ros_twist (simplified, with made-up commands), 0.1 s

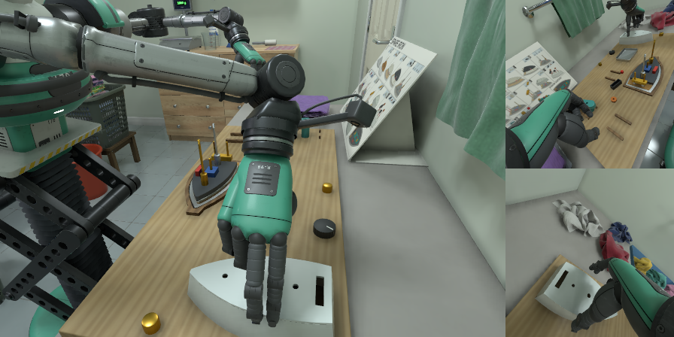R 628 -286 88, 0 0 -100, 0 -100 0, 96, tips 15 -12 123, 24 105 124, 7 106 125, -10 40 66, -21 39 60. L 453 309 156, -12 -23 -97, -86 50 -1, 12, tips 15 -28 125, 16 -65 125, 7 -44 74, -10 -40 66, -21 -39 59. Base. Camera 669 -532 364, -21 85 -48, 98 21 -4

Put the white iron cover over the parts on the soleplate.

right_twist: {linear: {x: 0.000, y: 0.000, z: 0.000}, angular: {x: 0.00, y: 0.00, z: 0.00}}
right_gripper: {position: 0.096}
right_thumb: {thumb_x: 0.000, thumb_y: 0.000, thumb_z: 0.000}
right_index: {index_x: 0.000, index_y: 0.000, index_z: 0.000}
right_middle: {middle_x: 0.000, middle_y: 0.000, middle_z: 0.000}
right_ring: {ring_x: 0.000, ring_y: 0.000, ring_z: 0.000}
right_little: {little_x: 0.000, little_y: 0.000, little_z: 0.000}
left_twist: {linear: {x: 0.000, y: 0.000, z: 0.000}, angular: {x: 0.00, y: 0.00, z: 0.00}}
left_gripper: {position: 0.012}
left_thumb: {thumb_x: 0.000, thumb_y: 0.000, thumb_z: 0.000}
left_index: {index_x: 0.000, index_y: 0.000, index_z: 0.000}
left_middle: {middle_x: 0.000, middle_y: 0.000, middle_z: 0.000}
left_ring: {ring_x: 0.000, ring_y: 0.000, ring_z: 0.000}
left_little: {little_x: 0.000, little_y: 0.000, little_z: 0.000}
cmd_vel: {linear: {x: 0.000, y: 0.000}, angular: {z: 0.00}}
